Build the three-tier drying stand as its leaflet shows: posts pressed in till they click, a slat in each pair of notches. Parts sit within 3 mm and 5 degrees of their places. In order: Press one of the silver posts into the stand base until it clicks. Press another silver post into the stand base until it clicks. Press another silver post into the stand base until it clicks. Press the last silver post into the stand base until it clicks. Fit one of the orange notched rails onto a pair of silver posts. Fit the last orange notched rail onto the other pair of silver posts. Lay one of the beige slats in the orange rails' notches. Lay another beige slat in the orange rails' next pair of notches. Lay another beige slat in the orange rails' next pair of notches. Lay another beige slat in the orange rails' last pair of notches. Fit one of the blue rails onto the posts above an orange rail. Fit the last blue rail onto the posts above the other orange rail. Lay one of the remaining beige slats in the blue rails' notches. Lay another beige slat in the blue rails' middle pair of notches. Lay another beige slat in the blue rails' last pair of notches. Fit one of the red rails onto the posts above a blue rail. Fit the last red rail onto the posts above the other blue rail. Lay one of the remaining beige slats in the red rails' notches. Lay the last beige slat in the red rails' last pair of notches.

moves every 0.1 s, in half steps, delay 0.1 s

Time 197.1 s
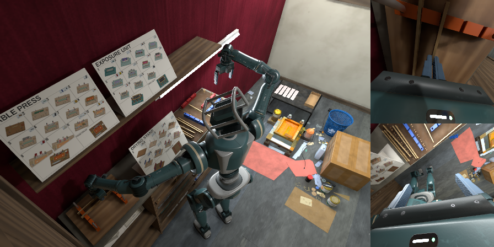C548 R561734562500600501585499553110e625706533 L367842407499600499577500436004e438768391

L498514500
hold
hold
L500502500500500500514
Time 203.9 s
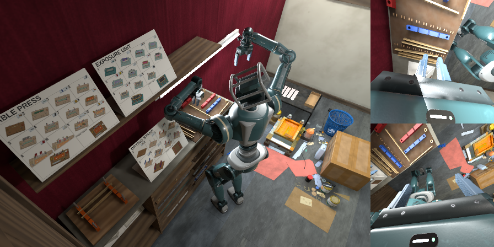C548 R602734614500600501585500553110e666706585 L518798574500600500581501441022e475758512

B506483500
B505487500
B503491500
B502495500
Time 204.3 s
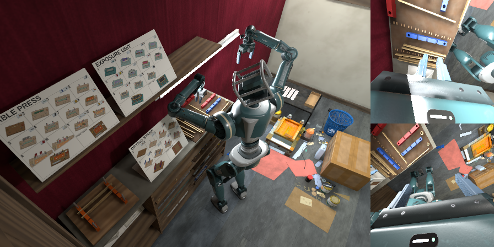C548 R607734620500600501585500553110e671706592 L522798580500600500581501442022e480758519

hold
hold
hold
hold
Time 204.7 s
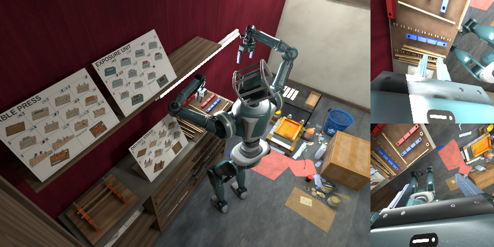C548 R607734621500600501585499553110e671706593 L523798580500600500581501442022e481758520

L502500502
L514500507
L530502516
L555506530
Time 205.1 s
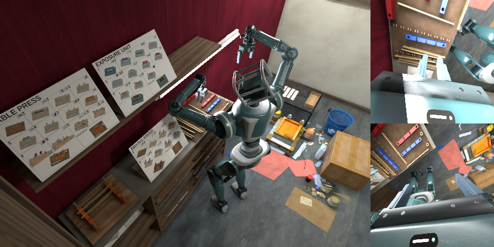C548 R607734621500600501585499553110e671706593 L525798581500600500581501442022e482758521

L577512539
L594530548
L598552551
L594576548
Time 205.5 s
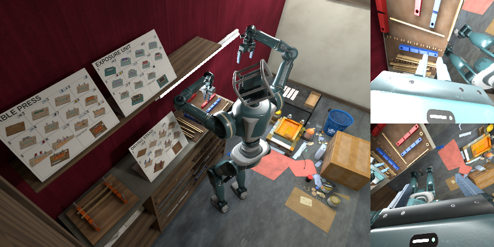C548 R607734621500600501585499553110e671706593 L542802590499600500581501442022e489758534

L587590543
L587592543
L589582547
L587566543
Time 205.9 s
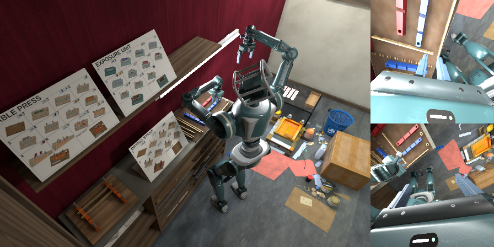C548 R607734621500600501585499553110e671706593 L560820600499600500581500441022e502765549

L575552538
L553538528
L532526518
L512512508
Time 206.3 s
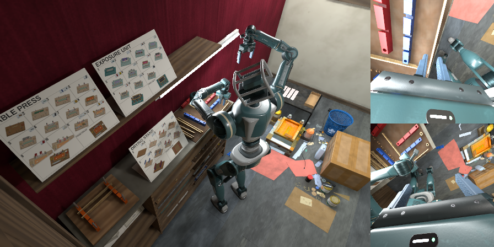C548 R607734621500600501585499553110e671706593 L574831607499600500581501442022e516771559

L502504502
hold
hold
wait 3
L502516502500500498500
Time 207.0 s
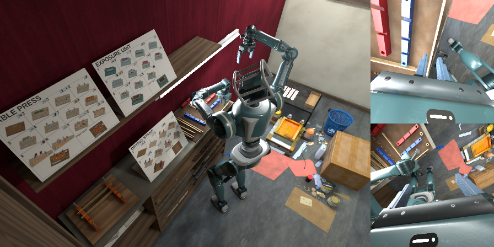C548 R607734621500600501585499553110e671706593 L575832607499600500581501441022e518772559

L502534502
L504554501500498498500
L502566500
L502568500
